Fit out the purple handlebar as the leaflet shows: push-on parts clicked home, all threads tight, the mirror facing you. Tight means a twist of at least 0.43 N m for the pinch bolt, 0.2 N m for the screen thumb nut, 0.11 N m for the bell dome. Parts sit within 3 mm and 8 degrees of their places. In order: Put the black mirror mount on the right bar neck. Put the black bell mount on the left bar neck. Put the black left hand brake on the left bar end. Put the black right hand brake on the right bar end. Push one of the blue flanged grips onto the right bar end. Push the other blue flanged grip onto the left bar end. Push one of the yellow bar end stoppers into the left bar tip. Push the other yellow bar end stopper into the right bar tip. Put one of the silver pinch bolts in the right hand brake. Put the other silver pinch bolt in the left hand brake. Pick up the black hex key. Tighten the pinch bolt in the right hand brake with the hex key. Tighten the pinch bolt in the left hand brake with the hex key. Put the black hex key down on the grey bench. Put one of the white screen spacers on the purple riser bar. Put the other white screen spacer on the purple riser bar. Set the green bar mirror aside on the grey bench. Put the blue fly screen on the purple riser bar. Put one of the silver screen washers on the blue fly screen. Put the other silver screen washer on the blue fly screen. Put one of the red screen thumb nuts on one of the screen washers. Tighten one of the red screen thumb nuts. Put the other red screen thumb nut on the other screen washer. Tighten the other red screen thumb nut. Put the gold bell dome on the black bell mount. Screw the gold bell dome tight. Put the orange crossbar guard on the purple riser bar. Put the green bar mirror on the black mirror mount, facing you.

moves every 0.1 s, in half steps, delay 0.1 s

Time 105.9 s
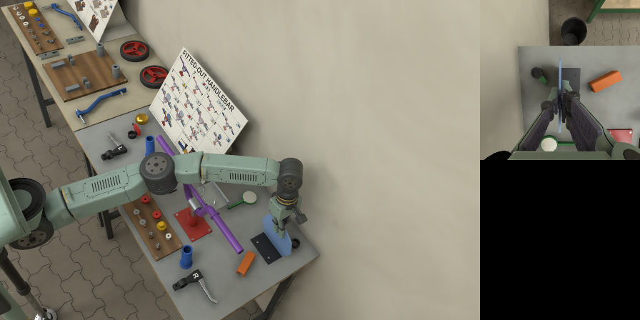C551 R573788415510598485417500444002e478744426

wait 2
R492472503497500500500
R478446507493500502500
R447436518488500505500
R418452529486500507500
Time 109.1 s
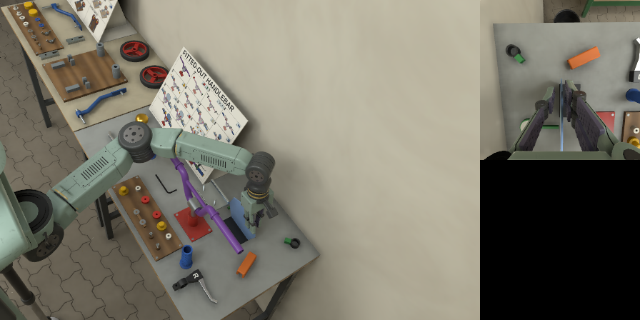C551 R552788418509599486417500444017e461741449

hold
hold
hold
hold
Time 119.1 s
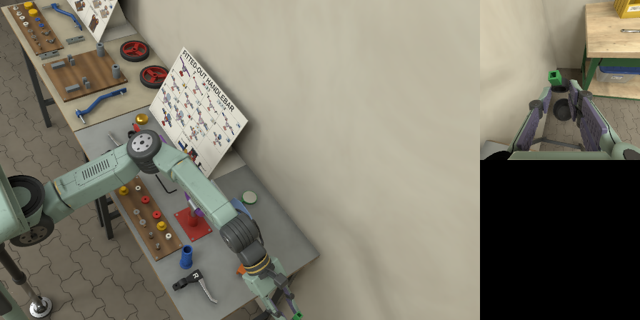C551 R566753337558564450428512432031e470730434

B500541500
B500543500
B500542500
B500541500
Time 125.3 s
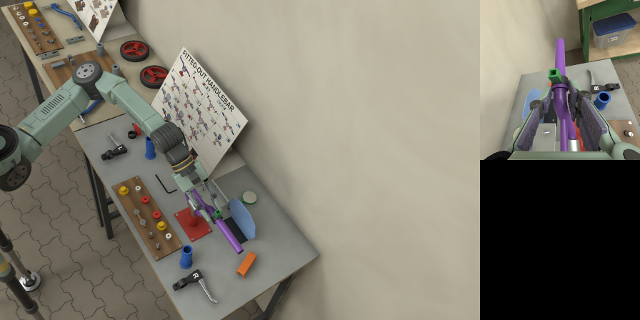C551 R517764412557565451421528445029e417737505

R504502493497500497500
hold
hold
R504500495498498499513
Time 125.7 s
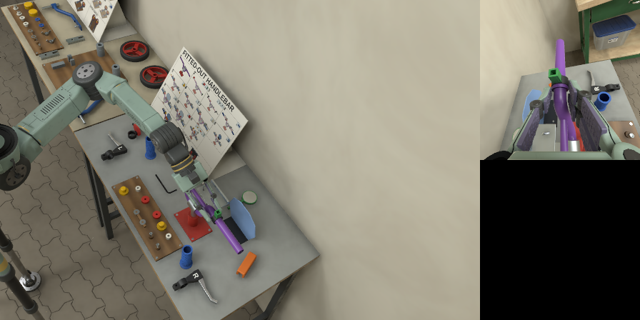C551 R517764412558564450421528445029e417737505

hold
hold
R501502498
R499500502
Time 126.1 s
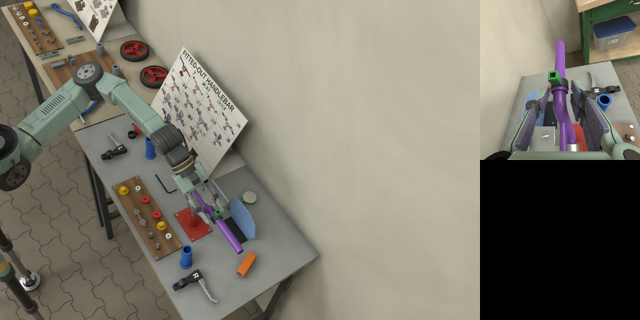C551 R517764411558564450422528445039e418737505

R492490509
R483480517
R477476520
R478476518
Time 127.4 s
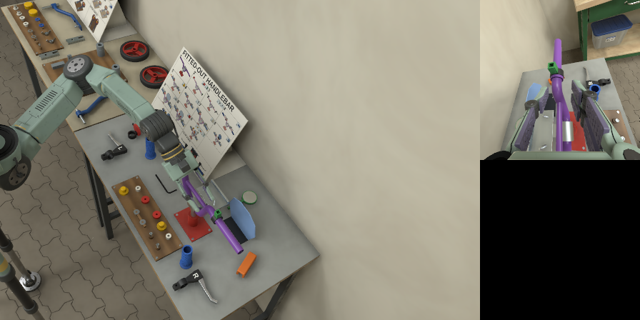C551 R507758418557566451421527445038e408735510

R398498565517496523500
R398502567519496524500
R401506573520496526500
R407510578522494527500
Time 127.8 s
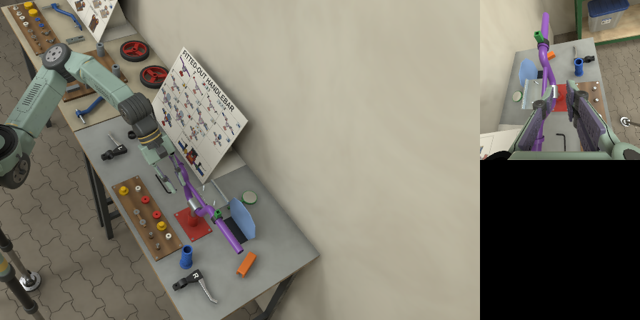C551 R489758429550577459419523445022e392730515

R415516585520494528500
R422522589520494528500
R432530595520494528500
R440534602520494528500e465522512
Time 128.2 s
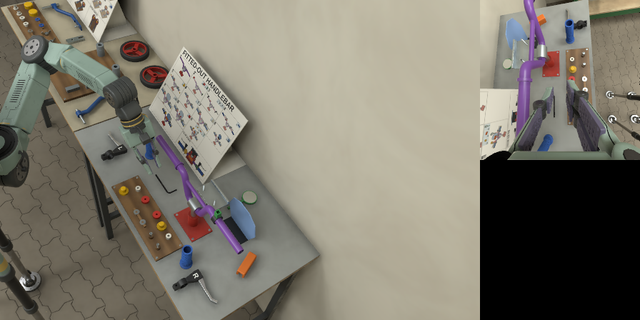C551 R470760446536589473418516445022e377727517

R450538605517494529500e477532514
R456542608517494529500
R460544609517494526500
R466542608517494523500
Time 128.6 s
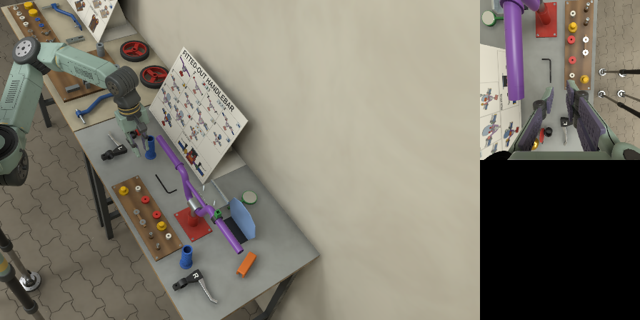C551 R457769471516598488418506443022e370731519

R472546614514494520500
R477546611512496516500e472498499
R477548611e466506499
R479548612
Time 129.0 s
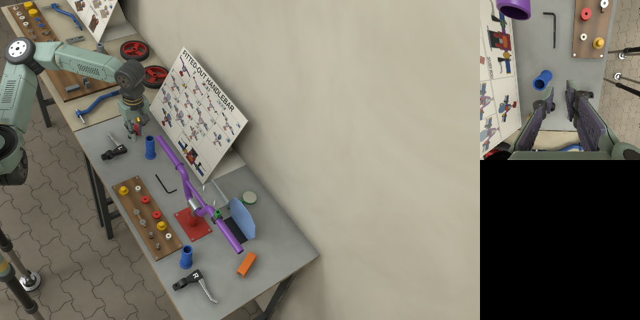C551 R451779494502600498420500440022e364732519

R480550610
R482548602
R488542572
R494536540
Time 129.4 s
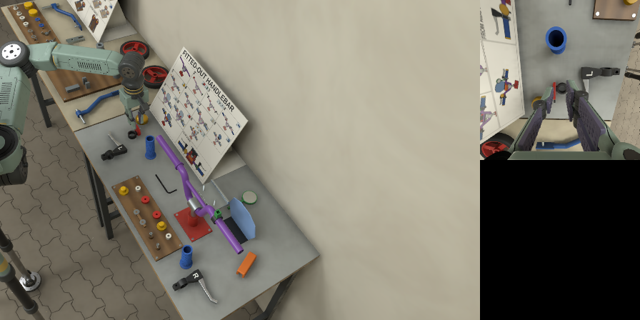C551 R446789517501600499420500440022e356739521

R497526519
R499514510
R499506504
hold
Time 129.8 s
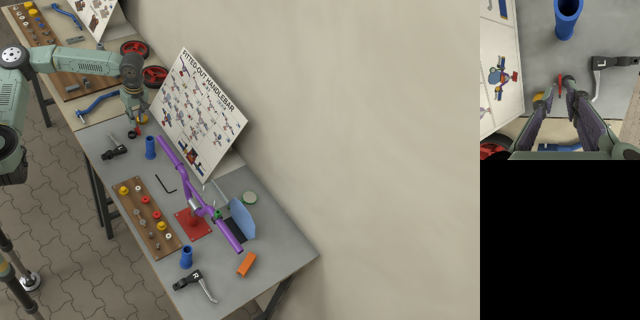C551 R445794522501600499420500440022e355742521

R500500500502500501500
hold
hold
hold
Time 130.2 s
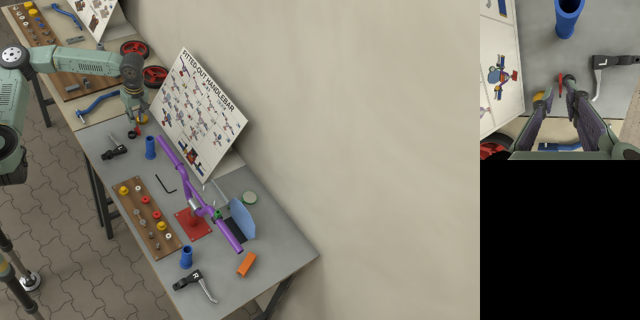C551 R445795523500600500420500440022e355742521

R500514500
R500528500500498500500
R500536500
R500534500
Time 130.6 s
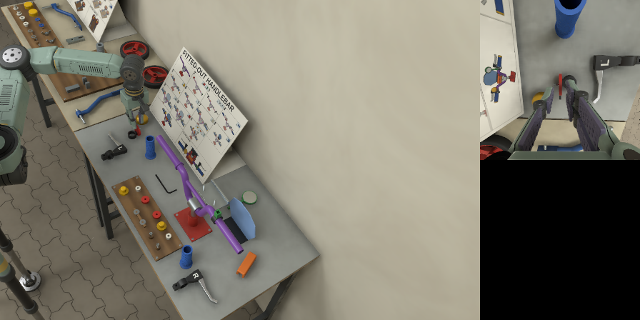C551 R445798522500600500420500440022e355743521

R498524499
R498516499
R500508500
hold
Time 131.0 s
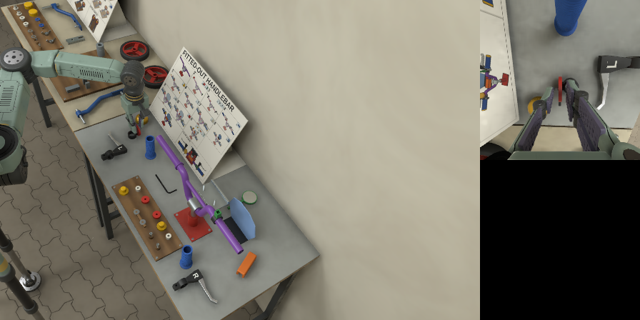C551 R445803522500600500421500439022e355746522

hold
hold
R500500500500500500478
hold
hold
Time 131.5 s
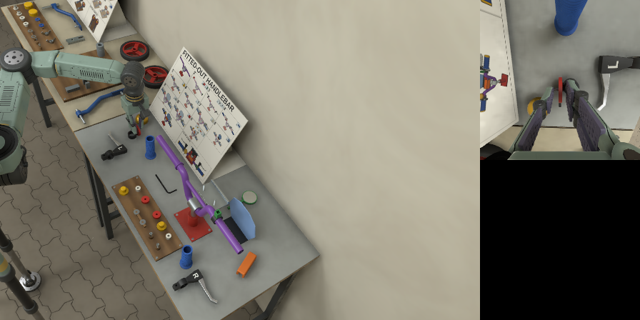C551 R445804522500600500421500439021e355746522

hold
hold
hold
hold
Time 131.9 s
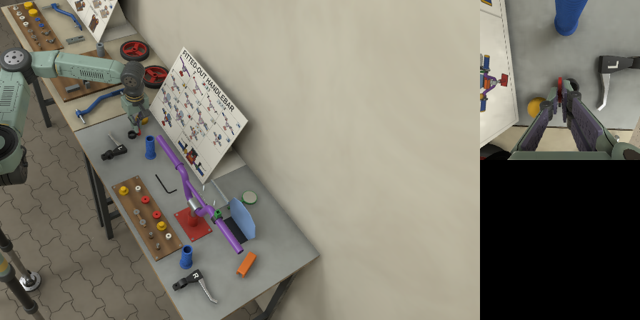C551 R445804522500600500421500439006e355746522

hold
hold
hold
R504484493
R508470485
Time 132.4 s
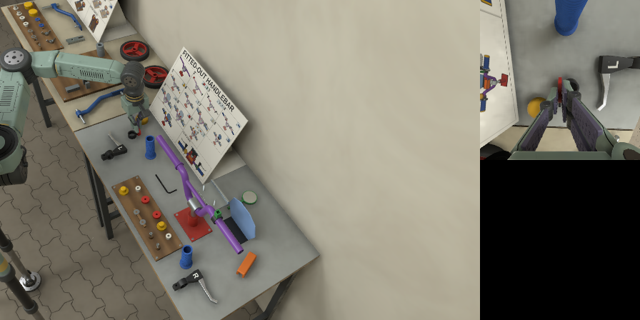C551 R445804522500600500421500439005e355746522

R510478480
R511498478
R508514485
R502522494
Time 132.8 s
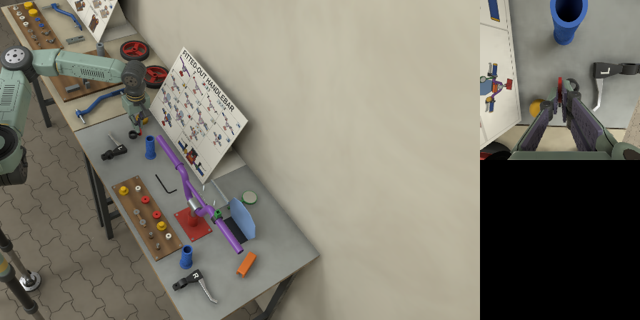C551 R447800519500600500420500439005e357744522

R501518498
R500510500
R500504500
hold
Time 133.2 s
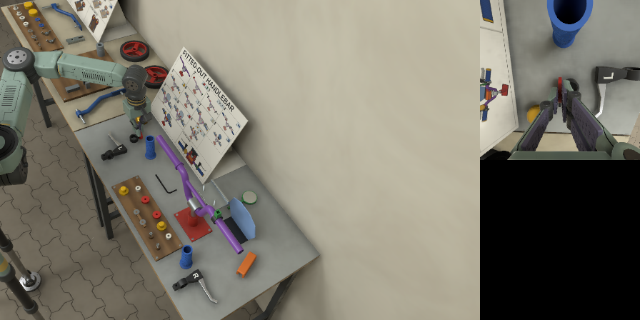C551 R448803518500600500421500439005e357745522

hold
R500500500500500500514
hold
hold
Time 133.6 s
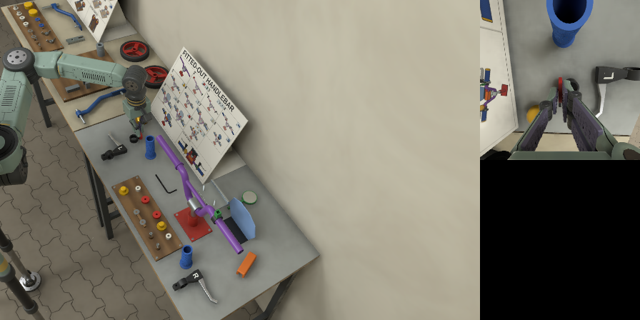C551 R448804518500600500421500439010e357746522

hold
hold
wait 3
R500470500500500500503
R500444500500500500503
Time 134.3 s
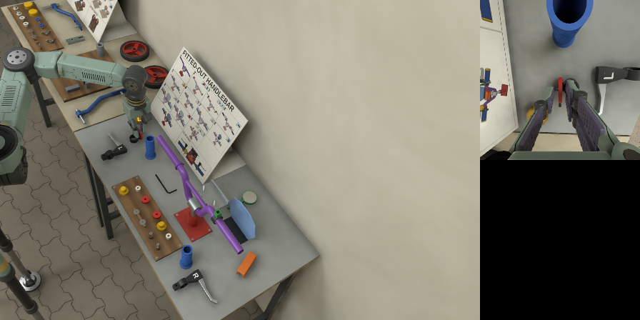C551 R448804518500600500421500439020e357746522

R500450500500500500503
R500480500
hold
hold
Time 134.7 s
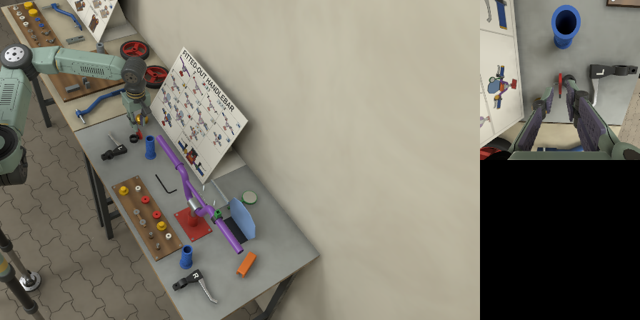C551 R448795518500600500421500439023e357741521

hold
R500500500
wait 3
R500514500
R500528500
R500534500
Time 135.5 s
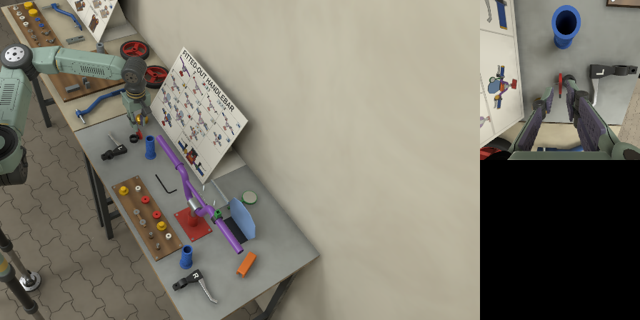C551 R448796518500600500421500439023e357742521

R500532500
R500526500
R498516499
R498508499
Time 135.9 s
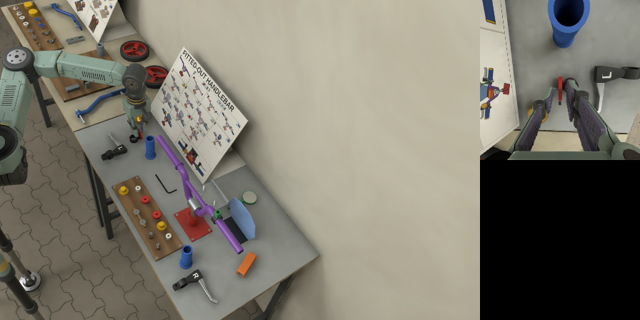C551 R448802518500600500421500439023e357745522

hold
hold
hold
R500500500500500500477
hold
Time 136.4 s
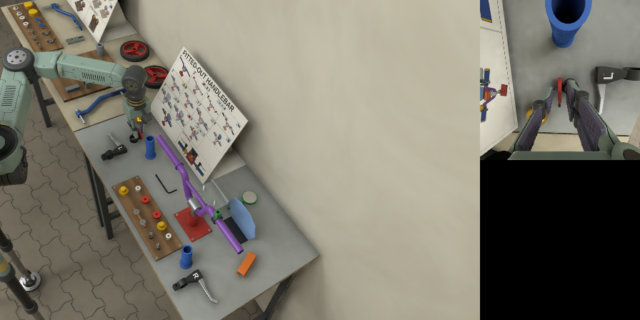C551 R447804518500600500421500439023e357745522

hold
hold
hold
hold
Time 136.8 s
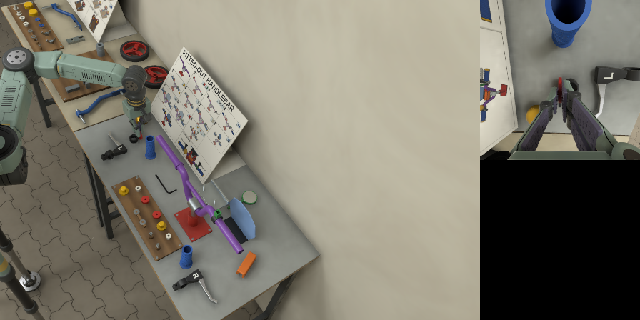C551 R447804518500600500421500439006e357745522

hold
hold
hold
hold
R500484500
